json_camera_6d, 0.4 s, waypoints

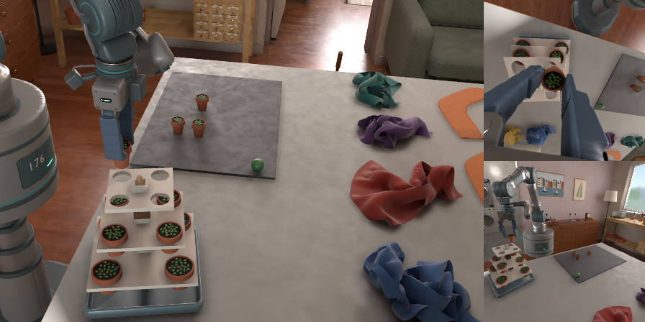R -216 -39 986, -6 77 64, 14 -63 77, 37. Base. Camera 1679, 5 -82 -57
{"arm": {"position": [-0.216, -0.039, 0.986], "rotation": [-0.989, -0.131, 0.071, 0.138, -0.627, 0.767], "gripper": 0.037}, "base": [0.000, 0.000, 0.000]}

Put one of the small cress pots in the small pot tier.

{"arm": {"position": [-0.216, -0.032, 0.978], "rotation": [-0.987, -0.133, 0.084, 0.149, -0.618, 0.772], "gripper": 0.027}, "base": [0.000, 0.000, 0.000]}
